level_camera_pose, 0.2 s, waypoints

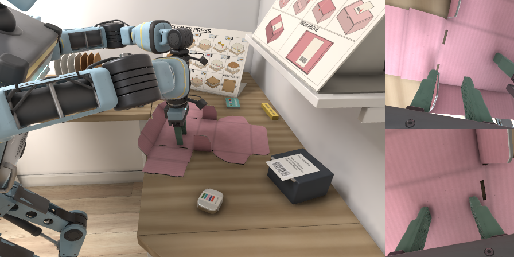R -30 502 762, 10 99 -2, -16 0 -99, 56. L -37 422 912, 1 99 -15, -14 -15 -98, 35. Base. Camera 517, 1 53 85, 100 -2 0
R492625440510599498484500401056 L491606478501599485486485402035 B500500500

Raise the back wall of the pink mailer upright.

R492631440510599499485500401056 L505617480507600499486500401040
